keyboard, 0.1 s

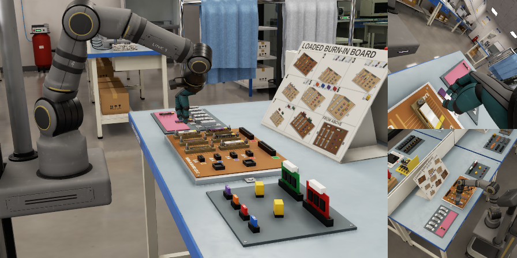R -39 322 1297, 0 100 1, -37 -1 93, 10, tips 13 27 104, 18 50 105, 3 51 106. Base. Camera 1185, -1 26 96, 100 3 0

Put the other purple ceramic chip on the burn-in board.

> d6 f2 s21 e2 x10
